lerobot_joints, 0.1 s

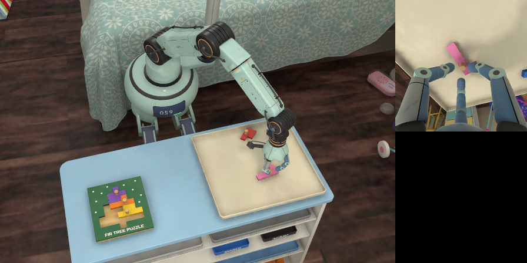R joints -28 38 77 -8 54 -95, 509 280 54, 0 -1 -100, -61 80 -1, 31, tips 0 -23 146, 20 12 147, -20 12 147. Torso joints 117. Base. Camera 1436 -276 1453, -63 18 -75, 27 96 1
{"j1.pos": -28.4, "j2.pos": 38.4, "j3.pos": 76.8, "j4.pos": -7.6, "j5.pos": 54.3, "j6.pos": -95.0, "grip.pos": 22, "thumb_x.pos": 0.0, "thumb_y.pos": -23.3, "thumb_z.pos": 146.3, "index_x.pos": 20.1, "index_y.pos": 11.6, "index_z.pos": 146.6, "middle_x.pos": -20.2, "middle_y.pos": 11.9, "middle_z.pos": 146.6, "t1.pos": 116.7, "forward.pos": 0.0, "left.pos": 0.0, "turn_left.pos": 0.0}

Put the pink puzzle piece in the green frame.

{"j1.pos": -28.4, "j2.pos": 38.5, "j3.pos": 77.6, "j4.pos": -7.5, "j5.pos": 52.9, "j6.pos": -95.2, "grip.pos": 22, "thumb_x.pos": 0.0, "thumb_y.pos": -23.4, "thumb_z.pos": 146.3, "index_x.pos": 19.4, "index_y.pos": 11.2, "index_z.pos": 147.1, "middle_x.pos": -19.7, "middle_y.pos": 11.8, "middle_z.pos": 146.3, "t1.pos": 116.8, "forward.pos": 0.1, "left.pos": -0.2, "turn_left.pos": 0.0}
